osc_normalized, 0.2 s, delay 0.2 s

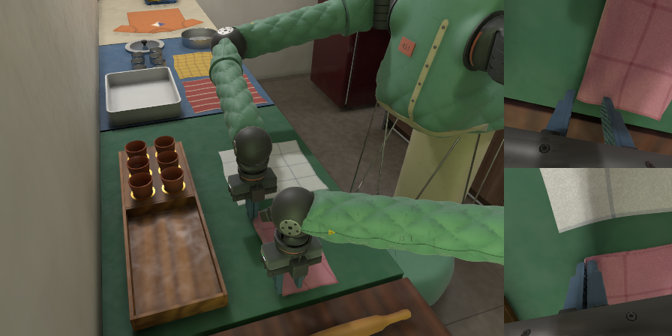R 757 127 14, 0 0 -100, -99 13 0, 2. L 790 362 27, 0 0 -100, -99 13 0, 34. Base. Camera 1078 771 709, -35 -71 -61, -90 44 0

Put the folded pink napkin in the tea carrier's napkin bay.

[-0.002, -0.001, 0.002, 0.000, 0.000, 0.000, 1.00, -0.005, 0.001, -0.032, 0.000, 0.000, 0.000, 0.38, 0.000, 0.000, 0.000]
